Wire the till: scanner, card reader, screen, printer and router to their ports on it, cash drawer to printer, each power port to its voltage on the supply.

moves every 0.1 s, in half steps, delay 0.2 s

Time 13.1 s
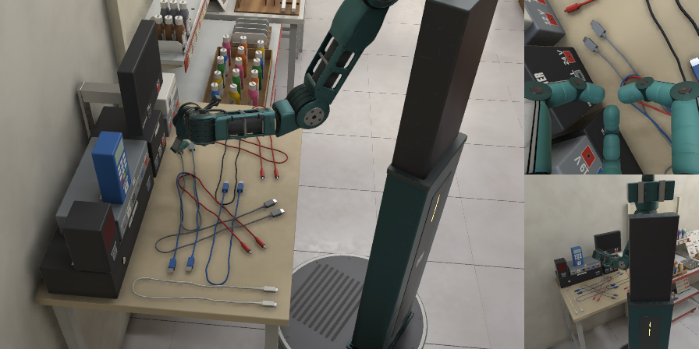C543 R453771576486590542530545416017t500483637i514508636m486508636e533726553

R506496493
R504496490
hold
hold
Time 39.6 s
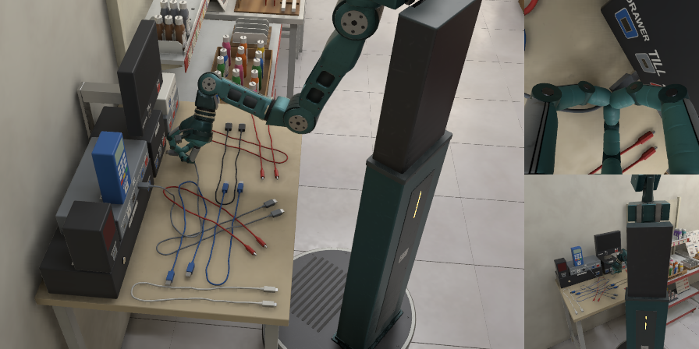C543 R443796587448585507469473591000t500491637i505503634m492505637e531753580

hold
hold
R495498498502496499500
R490496496504494499500
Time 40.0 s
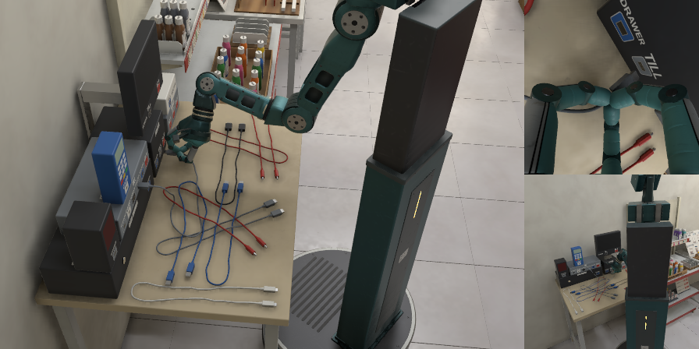C543 R443796587448585507469473591000t500491637i505503634m492505638e530753581

R488498496
R491500499
R492500501
R494498500
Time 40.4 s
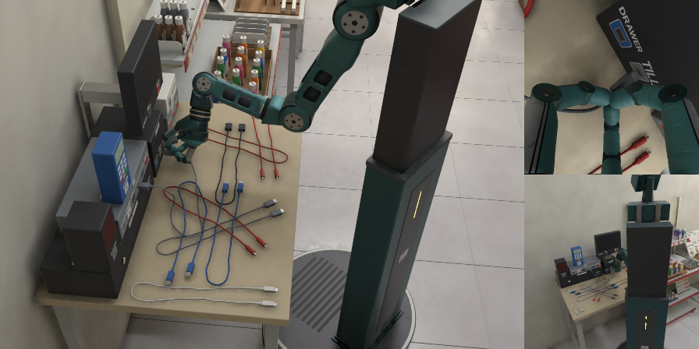C543 R441796586448585507467472590000t500491637i505503634m492505638e528752581

R494498500
R494498500
Rt500516487i485491486m520489481
R494498500500500500500t500518485i483490483m522487478
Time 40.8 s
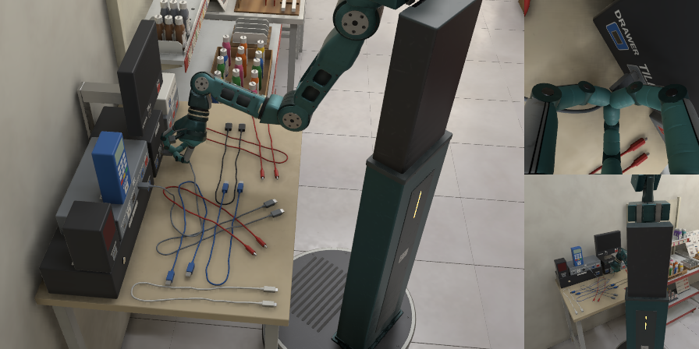C543 R440796587449585507467472590000t500491637i505503634m492505638e527751581

Rt500519484i481489481m524486476
Rt500520483i480489480m524486474
R494498502501500502500
R496498501501500508500
R496498501502498516500
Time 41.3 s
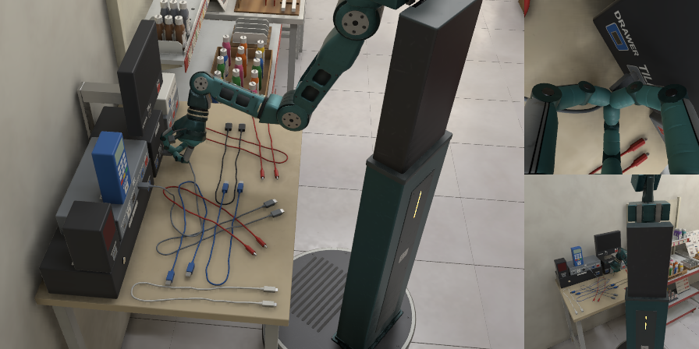C543 R440796586449586507467472590000t500491637i505503634m492505638e526751581

R496498501502498521500
R496496501501498523500
R496496501501498523500
R496496501503498523500
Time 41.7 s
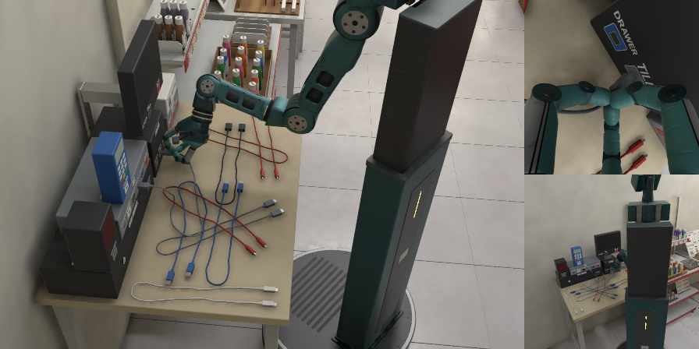C543 R440796587440580508469468590000t500491637i505503635m492505638e531753580

R496498501503498523500
R496498501502498521500
R493498503501498514500
R490498502
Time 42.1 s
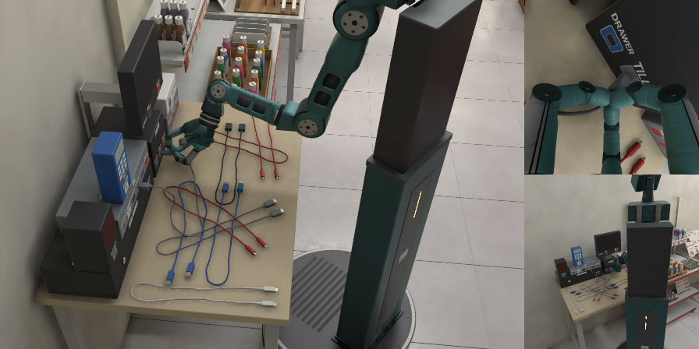C543 R440795587429570508473463589000t500491637i505503635m492505638e538755579

R484498502
R479496502
R475494503
R471494503
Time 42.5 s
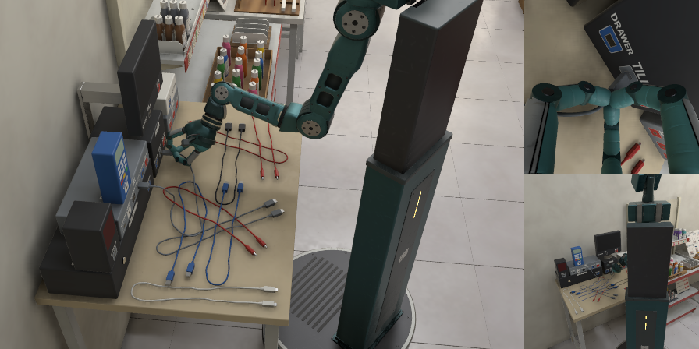C543 R440795587427568507473461588000t500491637i505503635m491505638e540756578

R469494504
R467492504
R465494505
R465494505
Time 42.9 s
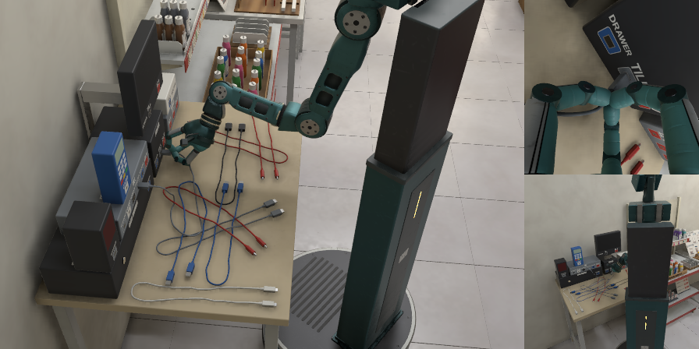C543 R439795587427568507473462588000t500491637i505503635m491505637e538755579

hold
R474498504
R482498503
R492500501
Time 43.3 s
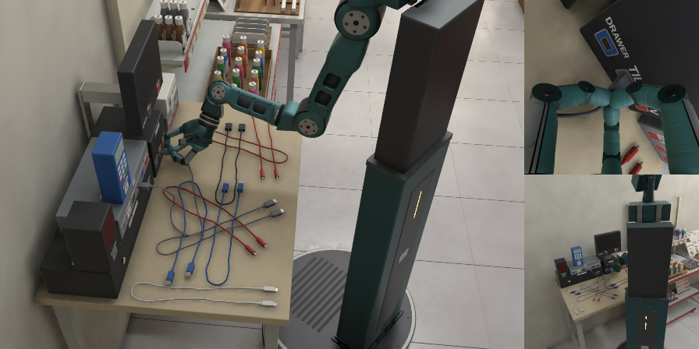C543 R438795587427568507473462588000t500491637i505503635m491505637e537755579

R498500501
R502502499
hold
R498500501
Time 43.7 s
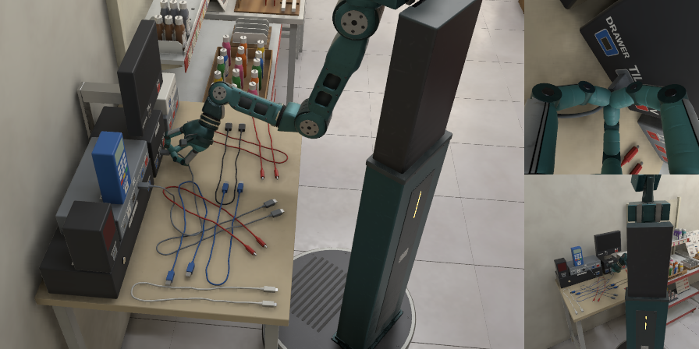C543 R438795587426567507474461588000t500491637i505503635m491505638e539755579

Rt500517486i483490484m522488479
Rt500515488i486492486m519489482
hold
Rt500516487i485491485m520488481
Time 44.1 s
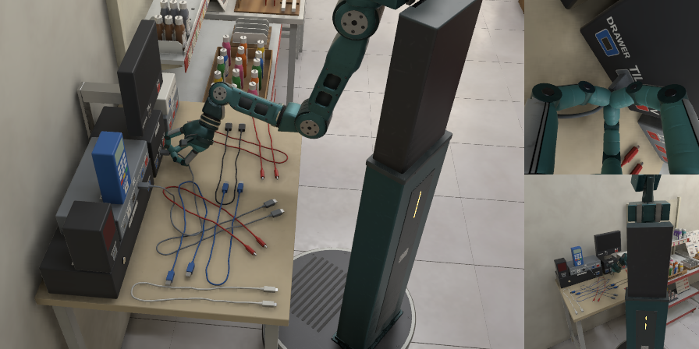C543 R438795587426567507474461588000t500491637i505503635m492505638e539755578

Rt500517486i484491484m521488479
R500500500t500511490i490494489m515491485
Rt500500496i501501497m503498494
Rt500491499i510506501m494504498
Rt500490500i510506502m492505499
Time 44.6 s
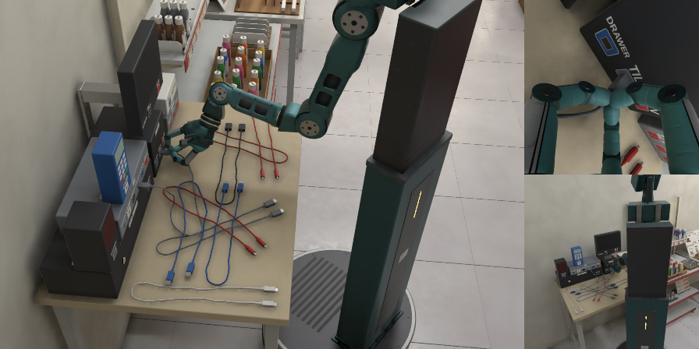C543 R438795587426567508474461588000t500491637i505503635m492505637e539755578

Rt500490501m492505501
Rt500497500m496502501
hold
hold
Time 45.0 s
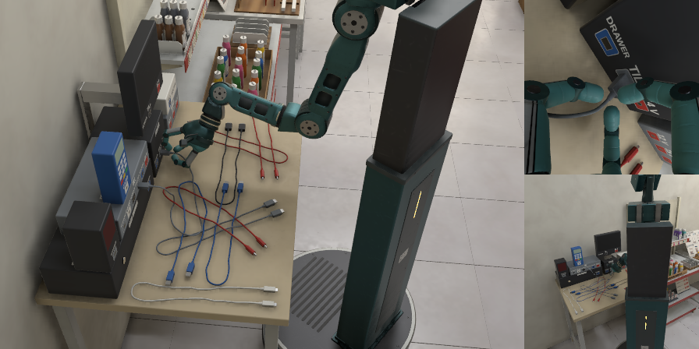C543 R438795587426567508474461588020t500480636i515508636m484509636e539755578

R502500499
hold
R504498500
R504498500
R506494500
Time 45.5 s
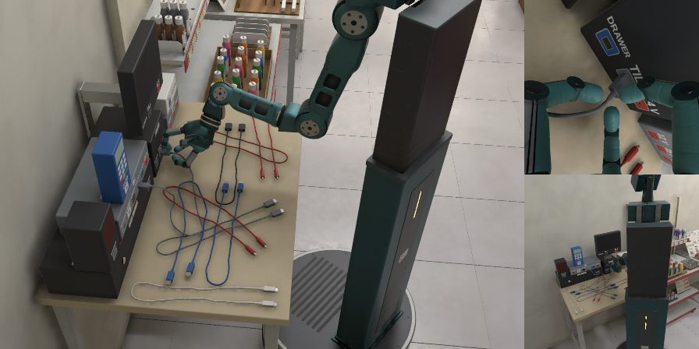C543 R438795587426567508474461588020t500481636i515509636m484509636e539755578

R511488500
R521478498
R529468501499502498500t500502500i499500500m502499500
R532462520499506496500t500503499i496498498m504498498
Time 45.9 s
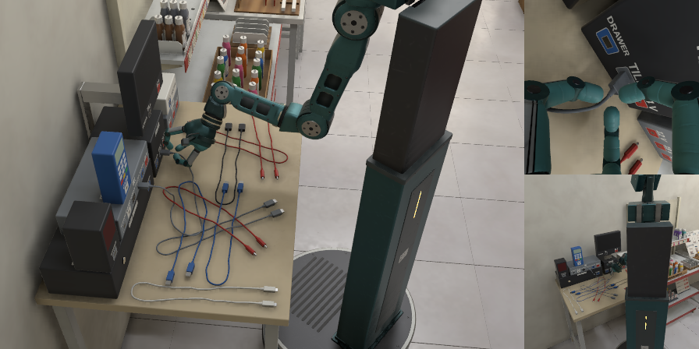C543 R440794587426567508474461588020t500481636i515509636m484509636e540756578

R532462543494510491500t500502500i499500500m501499500
R534476568494516485500t500504498i495497497m505497497
R532490584494520481500t500500501i501501501m499500501
R530508596495524476500
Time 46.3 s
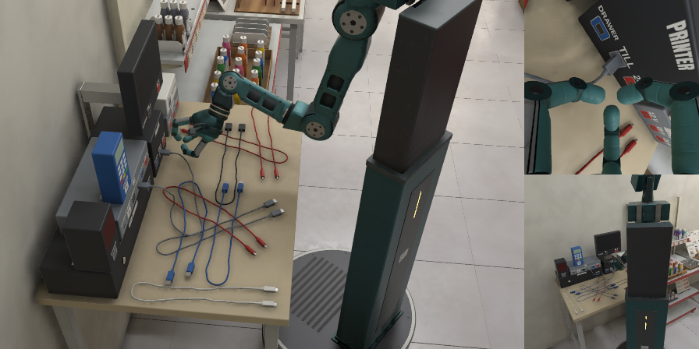C543 R446787590428569509476463590015t500483636i513508635m486508635e543756578

R529516600494526474500
R529522598494524474500
R528522590492524475500
R522520577494520479500
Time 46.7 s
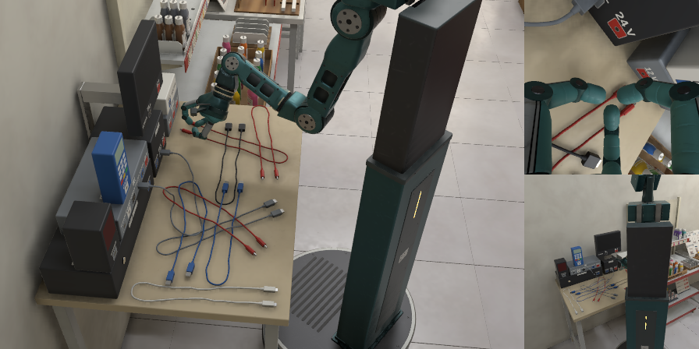C543 R453788609442580516485470594016t500484636i514508636m486508636e539755584

R517518560495516483500
R512512534498510490500
hold
hold
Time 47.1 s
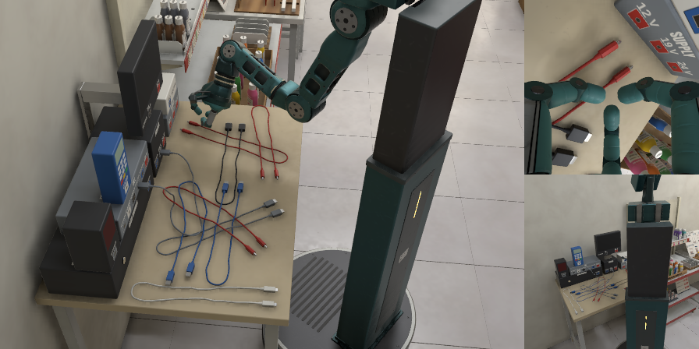C543 R459792625457588519495477597016t500484636i514508636m486508636e534752592

hold
hold
hold
R483514505
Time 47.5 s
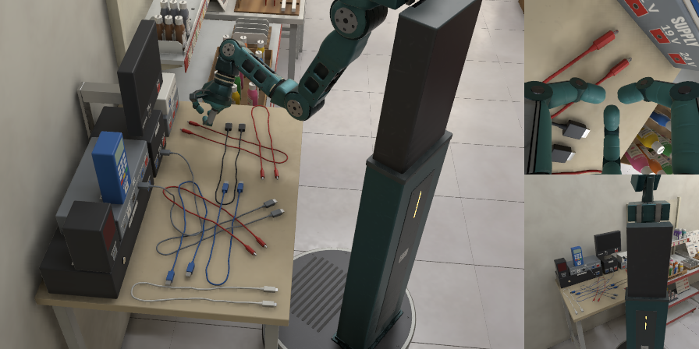C543 R460793627459589520496477597016t500484636i514508636m486508636e533751593

R469530508
R469538508
R480540504
R490536502
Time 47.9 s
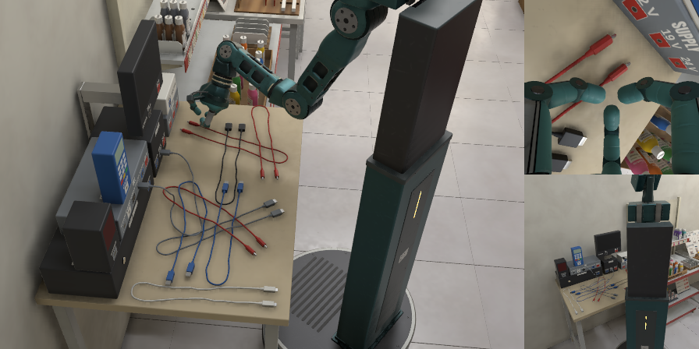C543 R457795628458589520497477597016t500484636i514508636m486508636e531750594

R498530501500500500500
R502522499
R502516499
hold
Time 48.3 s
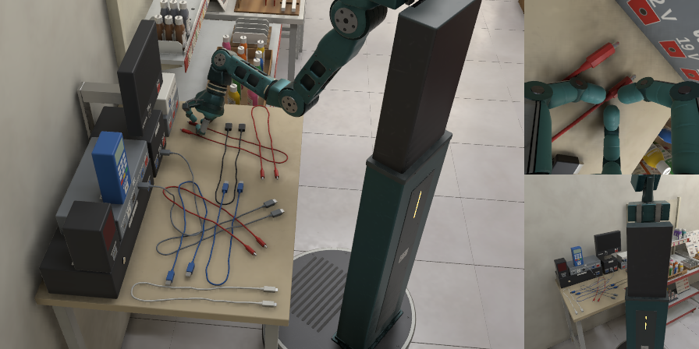C543 R454803629459589520496477597016t500484636i514508636m486508636e529750595

Rt500504501i497498501m503498501
hold
R501514497t500504501m503498501
Rt500505500i497498501m504498500
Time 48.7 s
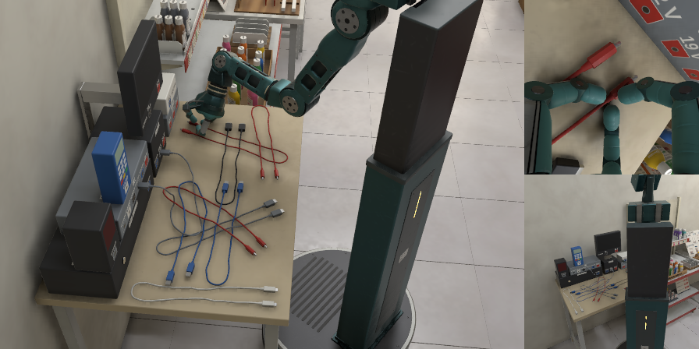C543 R454803629458589520497476597015t500485636i514508635m486508636e529749595

Rt500500499m504498500
Rt500499499m504497500
Rm501500500
hold
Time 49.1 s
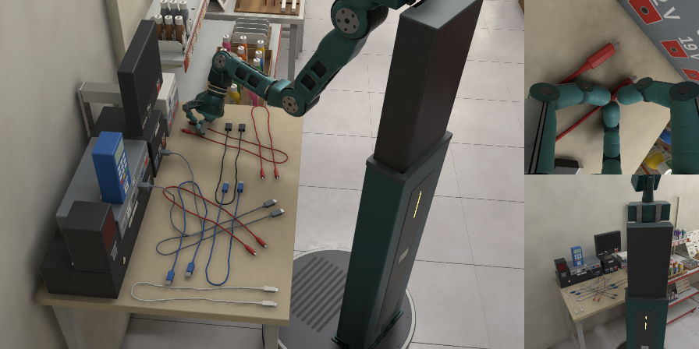C543 R453803629458588520497476597008t500489637i513508635m491505637e529750595

hold
Rt500503498i497498498m505497496
hold
R503512497
R503508497t500503499i497498500m506497497
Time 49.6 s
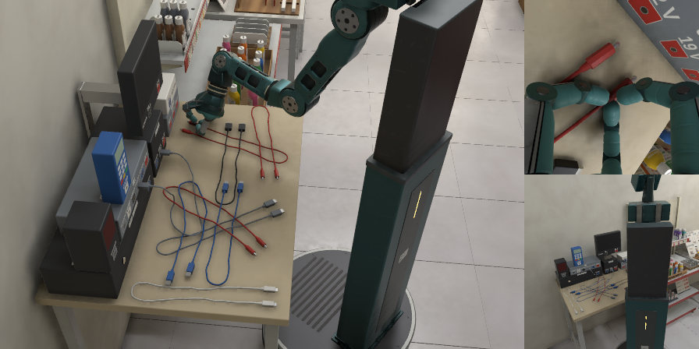C543 R453803629458588520497476597008t500488636i513508635m491505636e529750595

R503506497t500503498i497498500m506496496
R503502497t500504498m507496495
R503498497t500505497i497498500m508496494
R501490497
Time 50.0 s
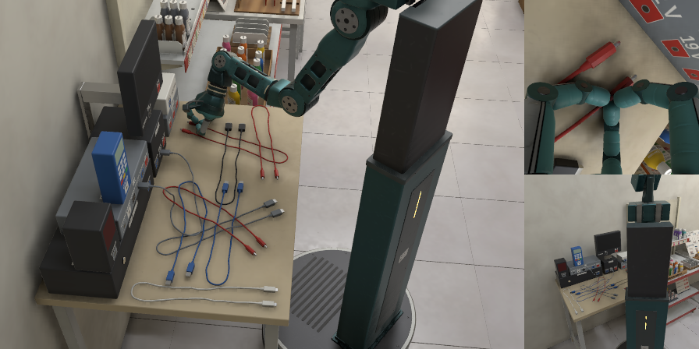C543 R454804629458589520496476597004t500489636i510506632m492504636e529750595

R499482498t500506496i497498499m510494493
R500474500t500507496i497498498m510494492
R500470500i496498498m511494491
R500474500t500508495i495497498m512493491
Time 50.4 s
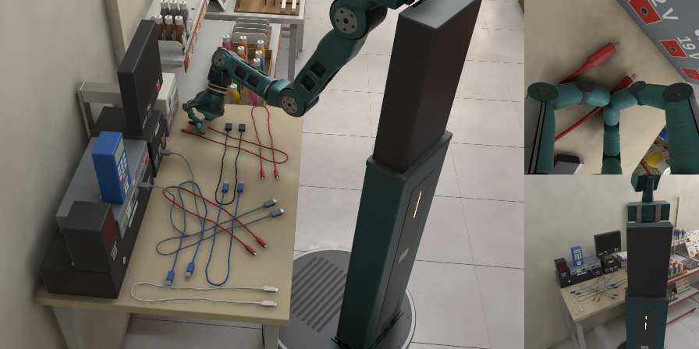C543 R454802629459589520496477597002t500489636i507504632m492504637e529750595

R500486500t500509494i495497497m513493490
R500496500i494497496m514492489
Rt500510493i493496495m515491488
hold
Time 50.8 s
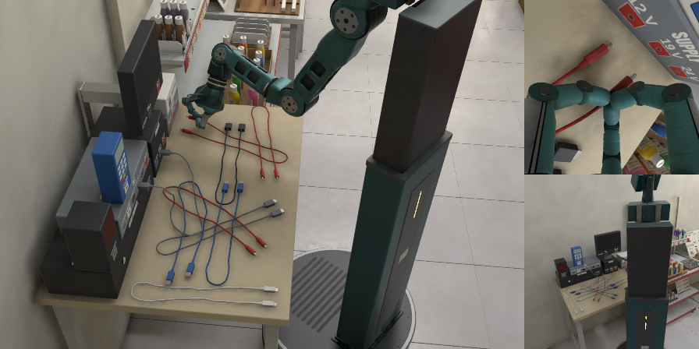C543 R454797628459589520496477597001t500489636i507504632m492504637e529749595

R506492510500496500500t500511492i492495494m516491486
R516480530501490502500t500512491m517490485
R519476548500482504500t500513491i491495493
R513486559501478508500i490494492m518489484
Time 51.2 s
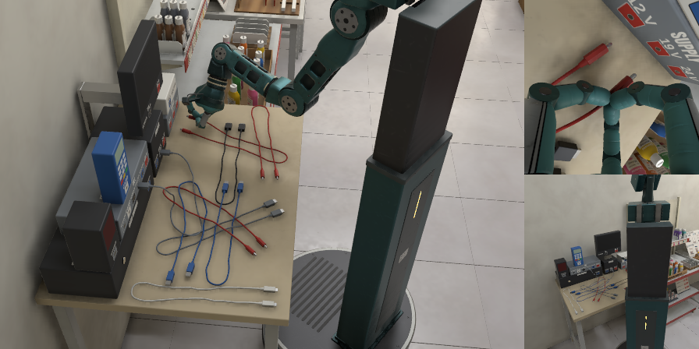C543 R454797629459589519496477597001t500490637i506504633m492504638e529749595

R500502560503474512500t500514490i490494491m519489483
R490518556503474512500t500514489i489494491m520488482
R482526546502476510500
R474530538504480509500t500515488i488493489m521488480
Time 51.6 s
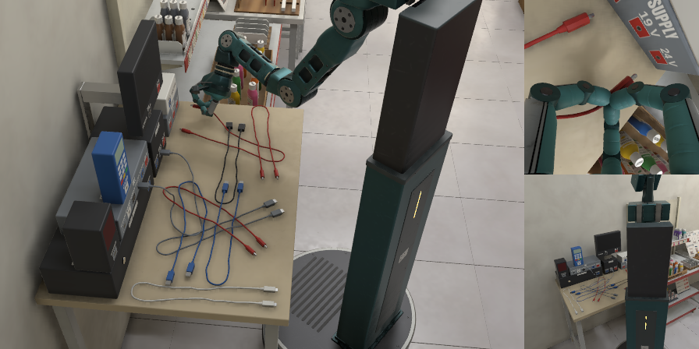C543 R457794640451586513483475595001t500490637i506503633m492505638e528746603

R470524527505486507500i487493488m522487479
R465510514t500516487i487492488
R469500504t500517487m523487478
Rt500516488i487493489m522487480
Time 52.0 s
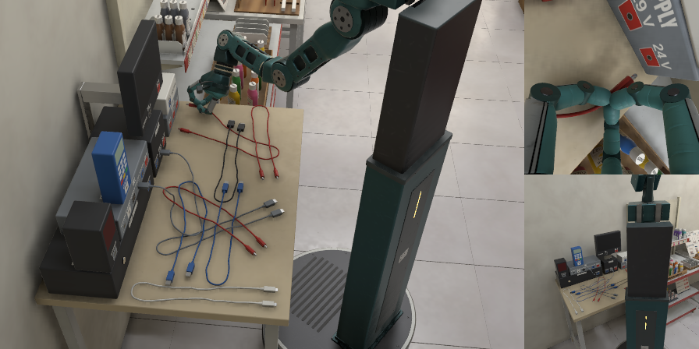C543 R452799648444582507471472591000t500490637i506503633m492504638e523740611

Rt500515489i488493490m521488481
R500500500t500515488
Ri488493489
hold
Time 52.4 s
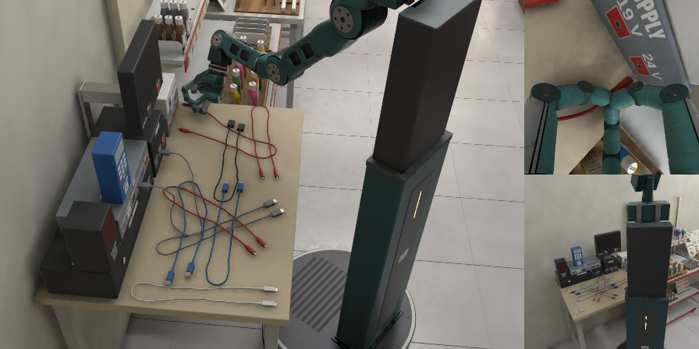C543 R448799648444582507470471591000t500490638i506503633m492504639e520737613

R496500500499500498500
R490500496499500496500
R488500496499498496500
R490500497
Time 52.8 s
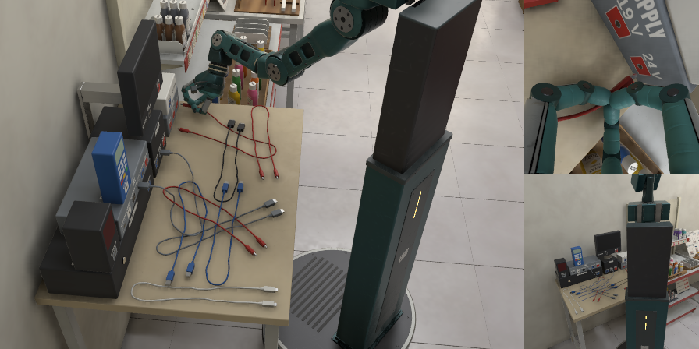C543 R448799648444583507470472591000t500490638i506503634m492504639e520737613

R492500501
R494500500
R494500500
R492498501
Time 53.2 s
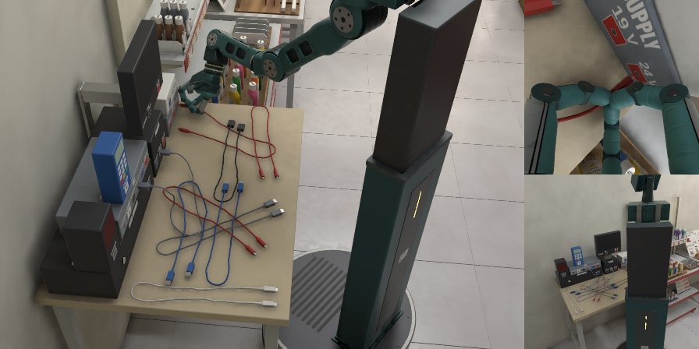C543 R445800648445584506469473591000t500490638i506503634m492504639e517734614

R492498501
Rt500517486i486492487m523486477
Rt500519484i484491484m525485474
Rt500520482i482490482m527484471
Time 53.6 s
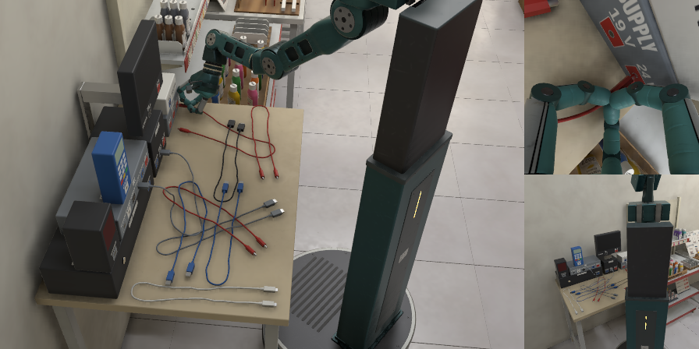C543 R445799648446584506469473591000t500490638i506503633m492504639e516733615

hold
R496498501502500506500
R496496501501498514500
R496496501503498523500
R496494501502498525500
R496494501502496525500i482490481
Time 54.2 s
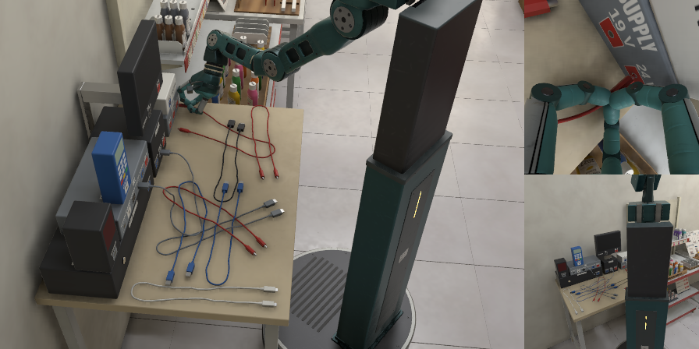C543 R445799648442582506469471591000t500491638i505503634m492504639e518735614

R496492501502496525500
R496494501502498521500
R492496501501498513500
R488498503
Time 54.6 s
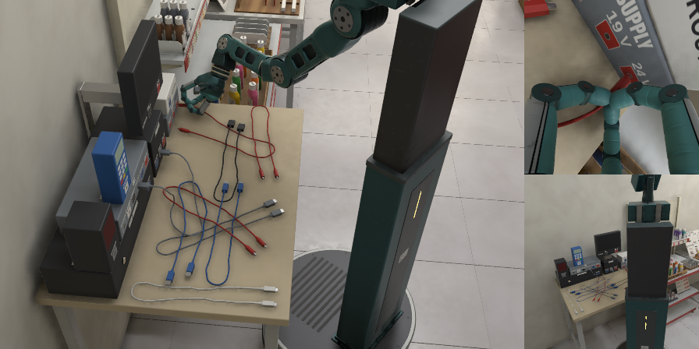C543 R444799648430571506473466590000t500491637i505503634m492504639e523739612

R484496502
R479494502
R477492503
R477494503
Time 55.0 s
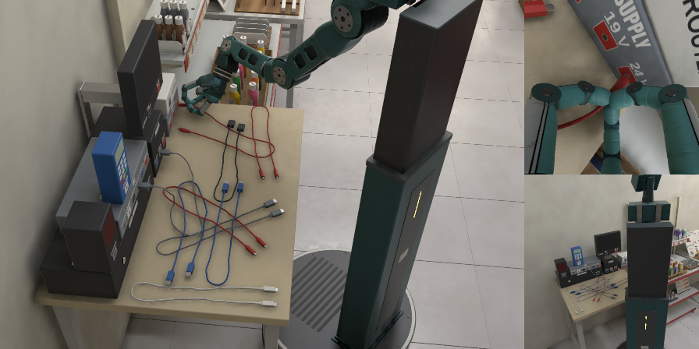C543 R444799648426568505474465590000t500491637i505503634m492505639e524739613

R476492505
R474492504
R472492505
R471494503
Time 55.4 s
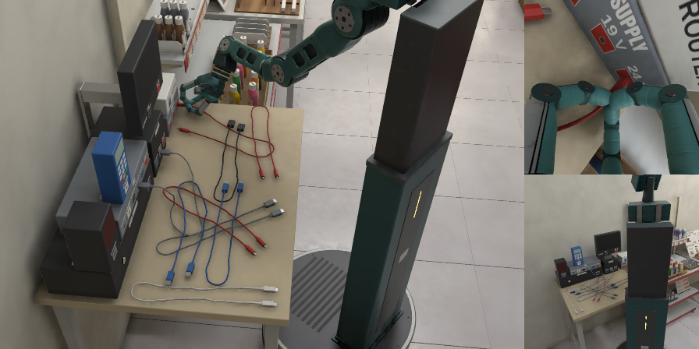C543 R443798648427568505474465590000t500491637i505503634m492505639e522738613

hold
R477496503
R488498503
R494500502
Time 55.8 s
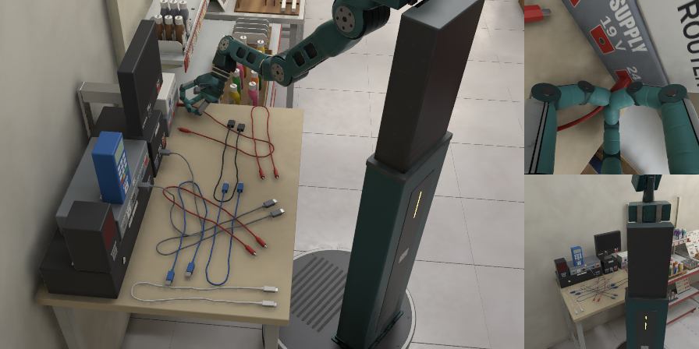C543 R443798648427568505474465590000t500491637i505503634m492505638e522738613

R498500501
R500500500
R498500501
hold
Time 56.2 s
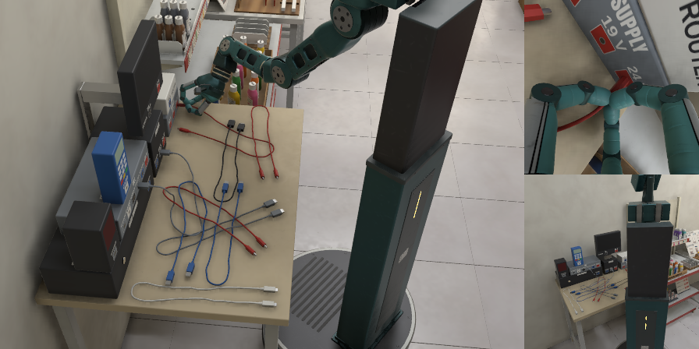C543 R443798648426567505474464590000t500491637i505503634m492505639e523739612

hold
Rt500520483
R498498501t500514488i488493488m520488480
R501498502t500501495i500500497m505497492
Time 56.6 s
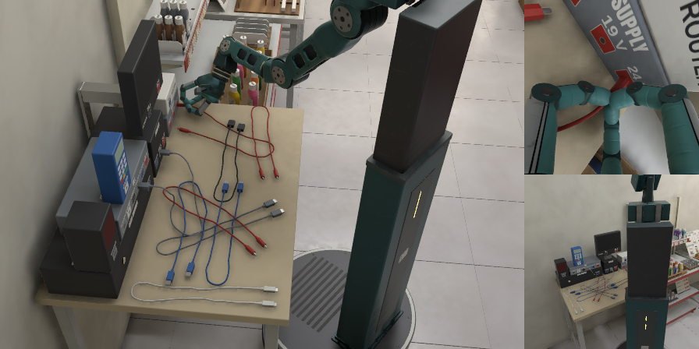C543 R443798648426567505474464590000t500491637i505503634m492505639e523739613

R500500500t500492499i510506502m494504497
R500500500t500491499m492505498
Rt500491501i509505503m491505500
Rt500497501m495503501
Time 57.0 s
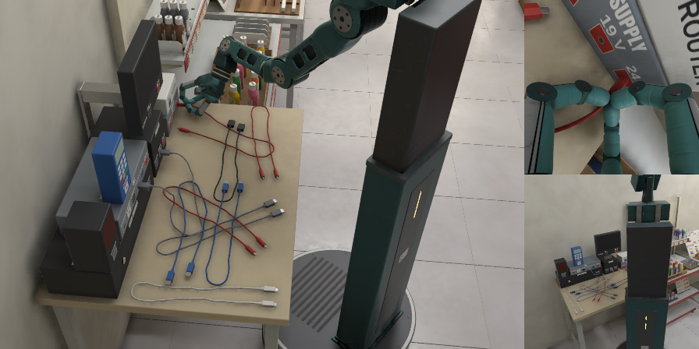C543 R443798648426567505474464590007t500486636i510506634m490506635e523739613

Rm499501501
Rt500501500
hold
R502500499
R504498499
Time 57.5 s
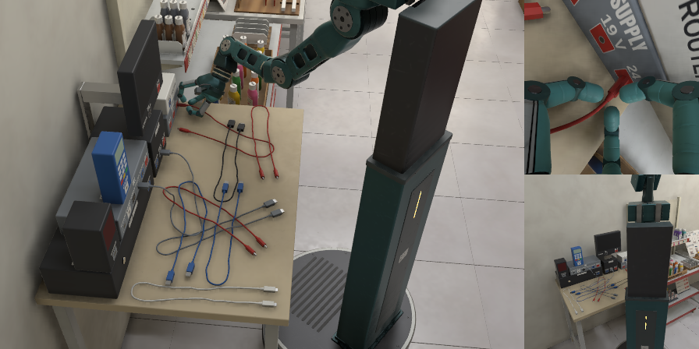C543 R443798648426567505474464590020t500481637i516509636m484509637e523739613

R506498500
R508494499
R511488500
R519476499
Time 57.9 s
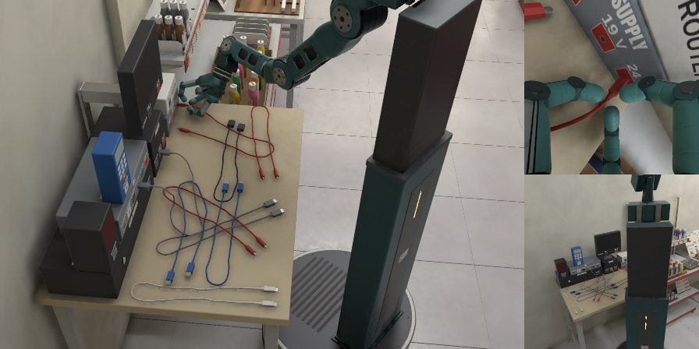C543 R444798648426567505474464590020t500481636i516509636m484509637e524740612

R530466499t500502500i499499500m501499500
R544460502505504502500t500503498i496498498m504498497
R555454508510510504500t500501500i499499500m501499500
R571448515514516507500
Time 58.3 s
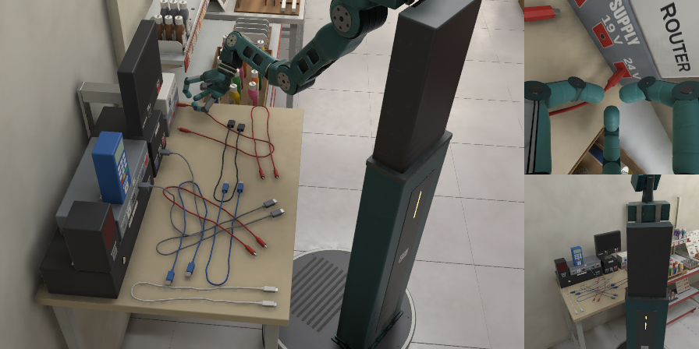C543 R448793648426567506474464589019t500483636i515509636m485509637e528743610

R580442522516518509500
R588438525518522508500
R593436527520528507500
R595438527521532509500
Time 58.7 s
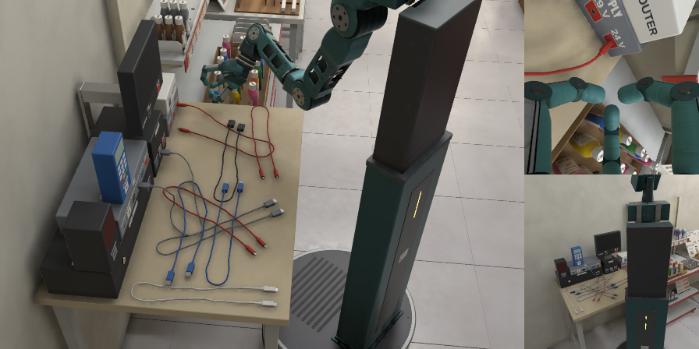C543 R464781652425562521486453587017t500483636i514508636m486508637e538750602

R594438529521532509500
R587442528520530507500
R580446528519530505500
R566456525514526503500
